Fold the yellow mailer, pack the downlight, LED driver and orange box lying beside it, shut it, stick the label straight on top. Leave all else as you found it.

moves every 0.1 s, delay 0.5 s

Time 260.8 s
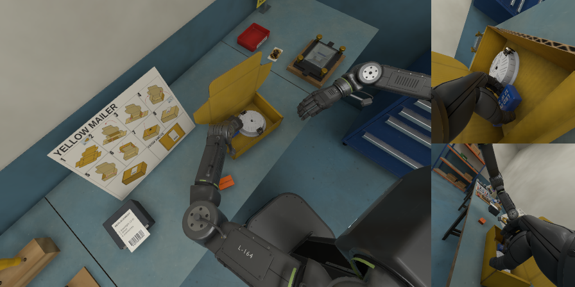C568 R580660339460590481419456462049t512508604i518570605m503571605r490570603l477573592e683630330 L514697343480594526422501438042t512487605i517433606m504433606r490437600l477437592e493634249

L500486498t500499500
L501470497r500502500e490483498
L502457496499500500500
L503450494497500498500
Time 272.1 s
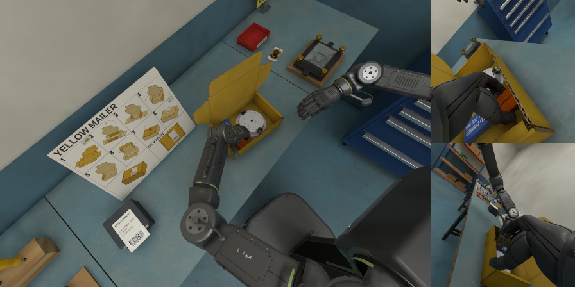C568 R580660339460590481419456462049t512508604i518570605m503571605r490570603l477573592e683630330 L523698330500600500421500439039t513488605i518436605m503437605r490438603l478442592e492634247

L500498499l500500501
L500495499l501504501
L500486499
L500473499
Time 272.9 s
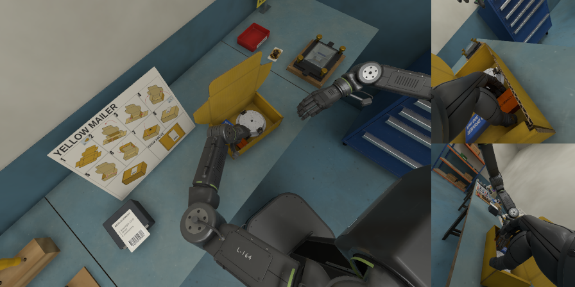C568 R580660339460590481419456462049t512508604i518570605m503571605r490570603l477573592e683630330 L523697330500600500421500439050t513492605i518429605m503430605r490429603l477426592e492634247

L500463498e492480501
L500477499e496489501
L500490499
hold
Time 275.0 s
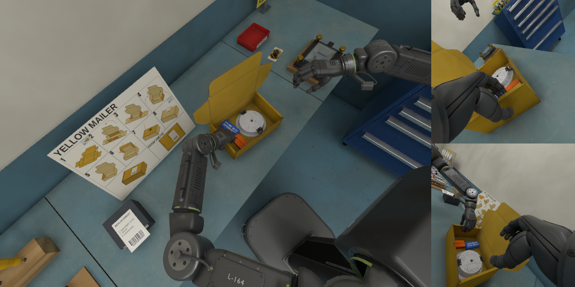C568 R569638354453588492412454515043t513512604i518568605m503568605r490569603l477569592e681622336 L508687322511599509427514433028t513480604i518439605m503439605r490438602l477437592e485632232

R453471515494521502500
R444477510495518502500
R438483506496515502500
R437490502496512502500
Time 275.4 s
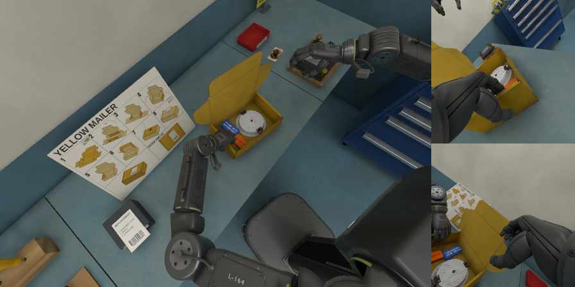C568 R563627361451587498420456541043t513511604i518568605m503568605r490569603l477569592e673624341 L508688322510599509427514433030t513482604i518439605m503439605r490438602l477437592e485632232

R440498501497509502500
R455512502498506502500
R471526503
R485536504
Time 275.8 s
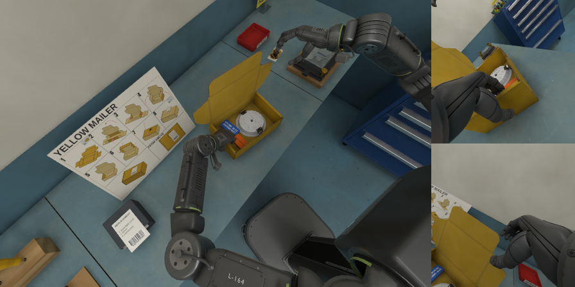C568 R549617368449586504434458563043t513511604i518568605m503568605r490569603l477569592e651628348 L508688322510599509427514433030t513482604i518439605m503439605r490438602l477437592e485632232

R493538505
R497528503
hold
hold
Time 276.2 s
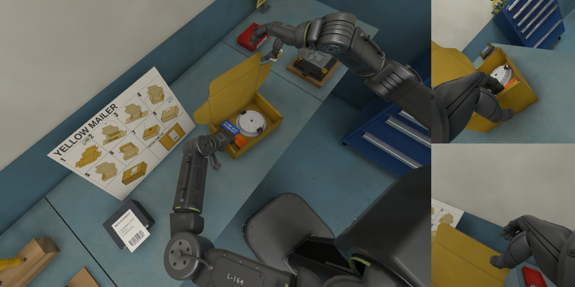C568 R529616369448585506443460572043t513511604i518568605m503568605r490569603l477569592e629629349 L508688322510599509427514433030t513482604i518439605m503439605r490438602l477437592e485632232

R500500499500501500500
Re500497501
hold
hold
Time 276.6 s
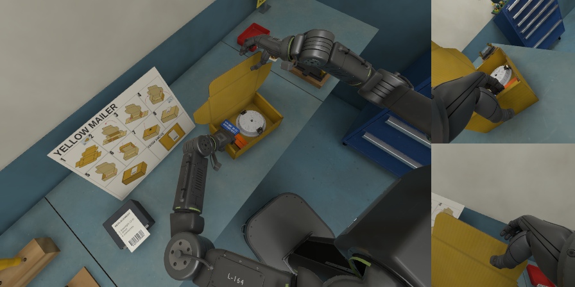C568 R525627371448585507444460572043t513511604i518568605m503568605r490569603l477569592e628635346 L508688322510599509427514433030t513482604i518439605m503439605r490438602l477437592e485632232

hold
Rt500505500i500495500m500495500r500495500l500496500 Lt500495500i500504500m500505500r500506500l500505500
hold
Rt500505500i500495500m500495500r500495500 Li500505500m500505500r500506500
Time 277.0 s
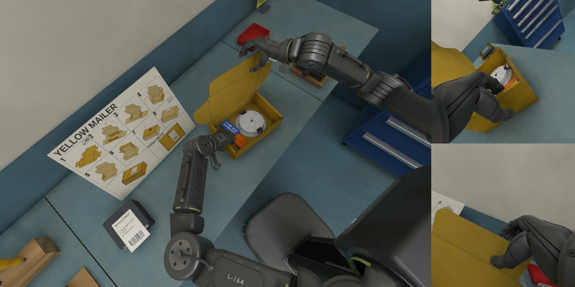C568 R524628371448585507444460573043t513511604i518568605m503568605r490569603l477569592e628635345 L508688322510599509427514433030t513482604i518439605m503439605r490438602l477437592e485632232

Rt500504500i500495500m500495500r500494500l500497500 Lt500496500i500505500m500505500r500506500l500505500
Rt500504500i500494500m500495500r500494500l500496500 Lt500496500i500505500m500505500r500506500l500505500
Rt500504500i500494500m500495500r500494499 Lt500496500i500505500m500505500r500506500l500505500
Rt500504500i500494500m500495500r500494499l500496500 Lt500496500i500505500m500505500r500506500l500505500
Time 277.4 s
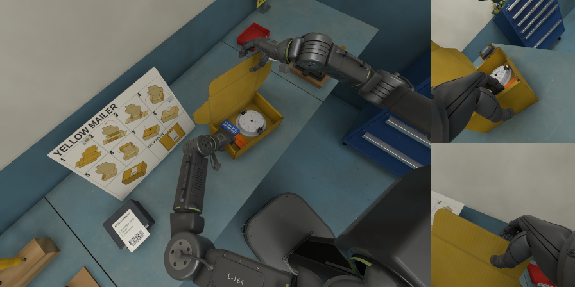C568 R524628371448585507445460573039t513513605i518565606m503565605r490566603l477567592e628635346 L508688322510599509427514433026t513480605i518441605m503441605r490441602l477439592e485632232

Rt500504500i500494500m500495500r500494500l500496500 Lt500496500i500505500m500505500r500501499l500505500
Rt500504500i500494500m500495500l500496500 Lt500499500i500505500m500505500r500499499l500505500
Rt500505500i500494500m500495500r500496500l500495500 Lt500500499i500505500m500505500l500501500
Ri500494500m500495500r500495500l500495500 Li500505500m500501500
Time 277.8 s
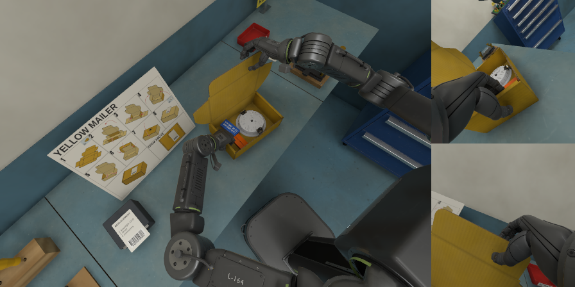C568 R524628371448585507445460573028t513518605i518559606m504559605r490559603l477563592e628635346 L508688322510599509427514433015t513475605i518447605m503448605r490448603l477445592e485632232

Rt500505500i500494500m500495500r500495500l500494500 Lt500497499m500502499l500502499
Rt499505500i500494500m500495500r500495500l500494500 Lt501486497i499505498m500504498r500501500
Rt499505500i500494500m500495500r500495500l500494500 Lt502475491i499510494m501507496r500502499
Rt500505500m500495500r500495500l500494500 Lt504469486i499513493m501509496r500503499
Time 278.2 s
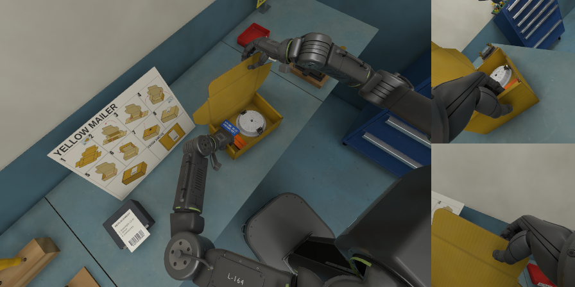C568 R524628371448585507445460573017t513523605i518552606m504553605r490553602l477558592e628635346 L508688322510599509427514433008t513474605i518453605m503452606r490450602l477450592e485632232

Rt501505498i499495498m500499499r500493500l500492500 Li499514493
Rt502518493i499490496m500497498l500492500 Lm500509495
Rt503528487i498486494m500495497
Rt504531485i499485493m500494497 Li493514493m500509495
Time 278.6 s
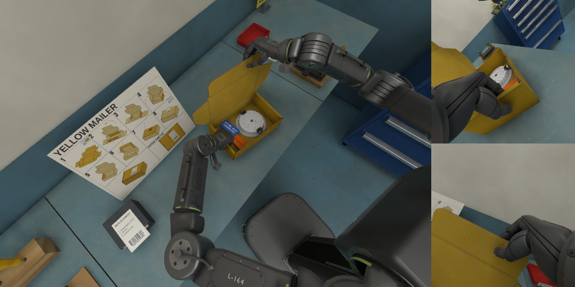C568 R524628371448585507445460573005t513528605i518545606m504547606r490547602l477551592e628635346 L508688322510599509427514433006t513473604i518455606m503454606r489450602l477450592e485632232

Rt504532484i497486493m500494497r500498500l501498499 Lr501502500l500502500
R502499498503500503500t503531485m500497499
R505499495508500506500i498484493m501496498r501495497l501497499 L501500499
R507500492512500509500r501494497l502498499 L501501499r500503499l501503499
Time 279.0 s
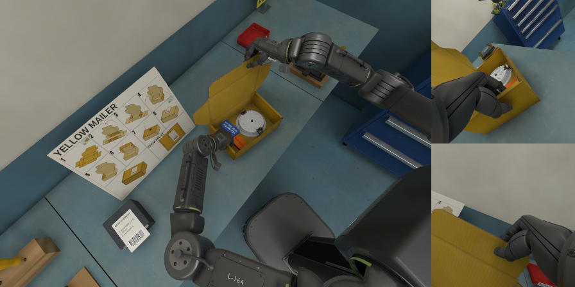C568 R524628371448585507444460573001t513528605i518542605m504544604r490540603l476543592e628634346 L508688322510599509427514433004t514472604i523456605m504454605r489451601l478450592e485632232

R508500490513500510500
R508501490513500510500
R508501491513500510500
R507502492513500510500
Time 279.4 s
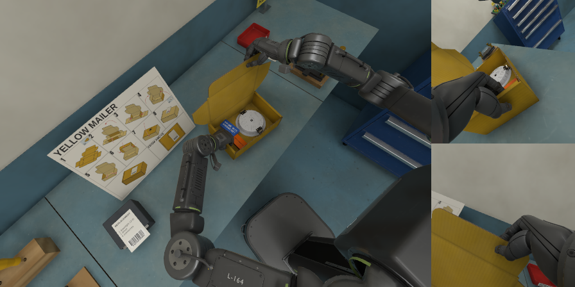C568 R524628370447584508445459572000t513531604i518542605m503541604r489540603l476542592e628635346 L508688322510599509427514434004t513471604i519455605m503453605r490451602l477450592e485632232

R506504493515500511500
R504505495516500512500
R502508498516501513500
R499510502515501513500
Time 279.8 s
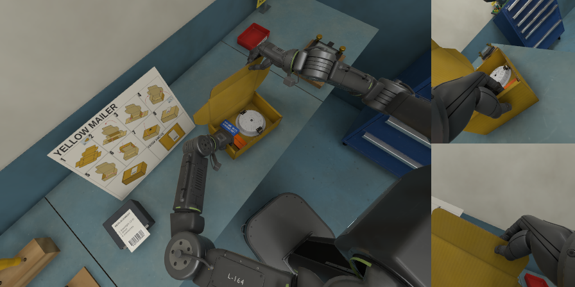C568 R526629368438576519450443565000t513530604i517542605m504541603r489539603l477541592e634640343 L508688322510599509426514434004t513471604i519455605m503454605r490451602l477450592e485632232

R497512505515501512500
R496515506515500511500t502529485l500499500
R495518507515500511500
R495521508514501511500 Lt505473487i497516492r500504498
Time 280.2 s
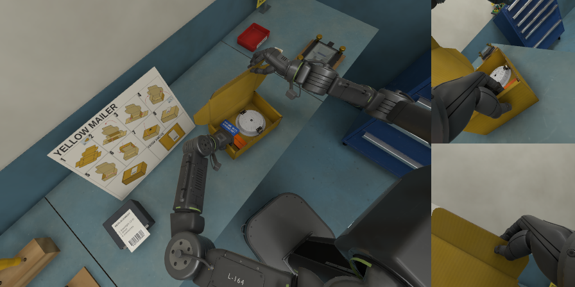C568 R528629366430564530457428554000t514530604i517543606m504541603r489538602l477541592e638647338 L508688322510599509426514434004t513471604i519455605m503454605r490451602l477450592e485632232

R495522508513501511500t502528486m500494497r502494497l501498499
R495522507512501510500
R497523506511501509500
R498524504508501507500
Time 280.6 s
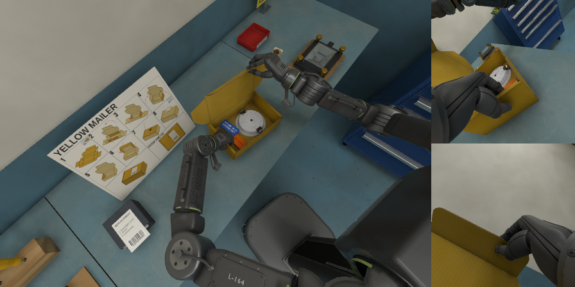C568 R527632368422548540468415541000t513531604i517542606m504541603r489539603l477541592e639655330 L508688322510599509426514434004t513471604i519455605m503454605r490451602l477450592e485632232

R499523503505501504500
R500518502i499486494r501492495e476505472
Re485502484
R500506501499500501500e492501492
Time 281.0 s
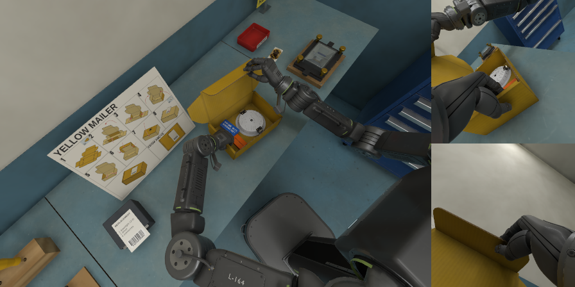C568 R525637370417531546479406526000t513532604i517541605m504542604r490540603l477541592e631666315 L508688322510599509426514434004t513471604i518455605m503454605r489452601l477450592e485632232

Ri499489495l500499500
hold
hold
R501498500492500496500t502523490i499491496m500495497r502493497 Lt503479492i499512495m500507497r501503499l501502499
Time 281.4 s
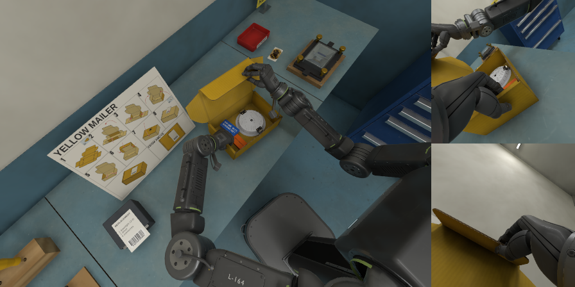C568 R524642371416524549483403519000t513530604i517540605m504541604r489541603l477541592e621671300 L508688322510599509426514434004t513471604i518455605m503454605r489452601l477450592e485632232

R503494498486500492500t500508498i500497499m500498499r501498499 Lt501493498i499504499m500503499r500501500l500501500
R507489494484500490500t500499500i500501500m500501500r500501500l500501500 Lt500501500i500499500m500499500r500499500l500499500
R511486489485501491500 Lt500501500i499499500r500499500
R515480482485501490500t500499499i500502500m500503500r500502500l500503500 Lt500501500i500498500m500498500r500498500l500498500
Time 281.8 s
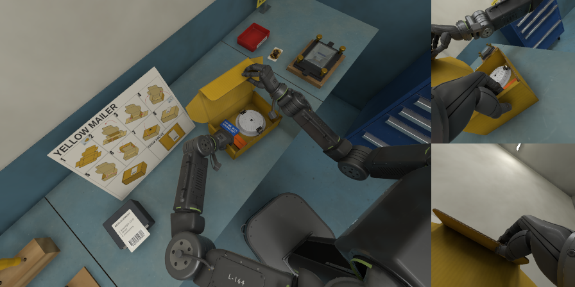C568 R524643371416523549484403518000t512530604i517540605m504542604r488542603l476541592e619671298 L508688322510599509426514434004t513471604i518455605m503454605r489452601l477450592e485632232

R519473476485500489500t500499499i500504501m500503500r500503500l499505501 L500497499t500502500i500498500m500497500r500497500l500497500
R523467470485499488500t500496500i500511502m500506501r500507500l500508500 L500481499t500505500i500493500m500493500r500494500l500494500e494488499
R528465469484499488500t500490500i500520500m500512502r500512500l500514500 L500464500500499500500t500510500i500486499m500488499r500490500l500491500
R535473483482498490500t501485500i500523500m500516502r500515499l501519499 L496454499499494498500t500511500i500485500m500487500r500489500l500490500
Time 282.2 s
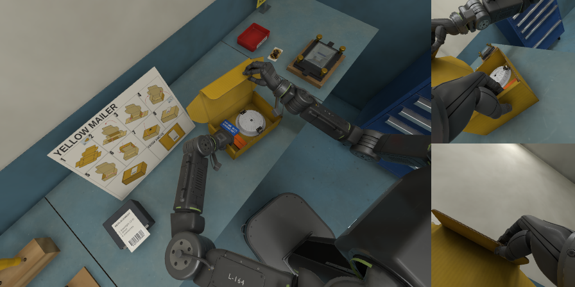C568 R525640369418535545476407530000t512528605i517541605m503542603r489543603l476541592e631668312 L508688322510599509426514434007t512473604i518454605m503453606r489451602l477449592e485632232

R542485502480497493500t500490500i500516499m500514501r501511499 L491455497497489495500t500508500i500490500m500491500l500491500
R547494518479496495500t500496500i501508499m500509500r501510499e552458517 L486464496495484493500r500495500
R550498524478496496500l500504500e557453512 L483474497494481491500t500501500
R550499526477497496500e556449507 L482482497494480491500
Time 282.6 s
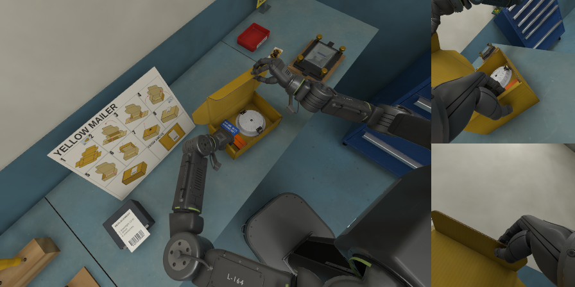C568 R532631362423551539467417544007t512525604i517544606m503547604r489547603l476548593e643655330 L508685322510599509427514433015t512476604i518449605m503448606r489446602l477445592e485632232

R548499527477497496500 L482486496494480491500
R541502528478498496500 L481487495494480491500
R533506531478499496500 L481487495494479491500
R521511533477500496500 L481487495494479491500
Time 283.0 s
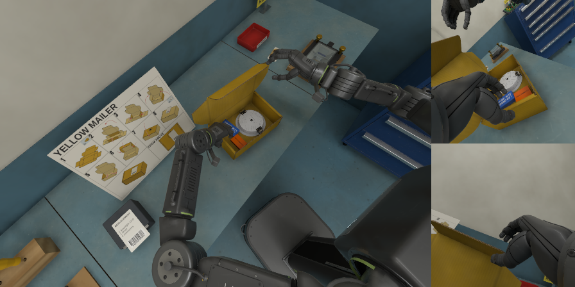C568 R545627362427565523459432560036t512514605i517563606m503563605r489562602l477565592e655643338 L505671321515599507437515424036t512485604i518437605m503437605r489437602l477435592e481625229

R512515537477501496500 L481487495494479491500
R503519538478502496500 L482488495494480491500
R496522538478503497500 L482488495495480491500
R490524534478503499500 L482488496495480491500
